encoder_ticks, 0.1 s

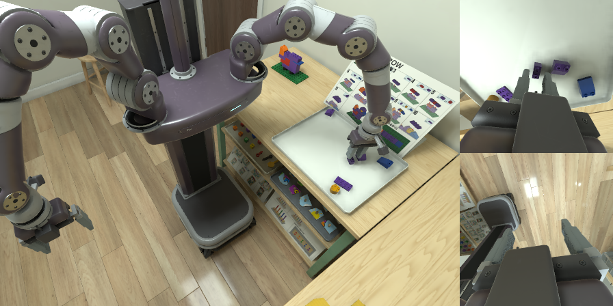R joints 60 11 42 93 0 34 -60, 239 -499 236, 0 0 -100, 0 -100 0, 94. L joints 36 56 32 66 0 27 115, 418 451 52, -1 0 -100, 48 88 -1, 28. Torso joints 796. Base. Camera 654 -273 866, -51 32 -80, 55 83 -2
2733,2169,2526,3107,2048,2439,1364,94,2461,2681,2407,2798,2050,2358,3354,28,796,0,0,2048

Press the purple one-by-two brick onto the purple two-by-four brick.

2732,2169,2526,3107,2047,2439,1365,94,2461,2705,2405,2782,2050,2352,3354,28,796,0,0,2048
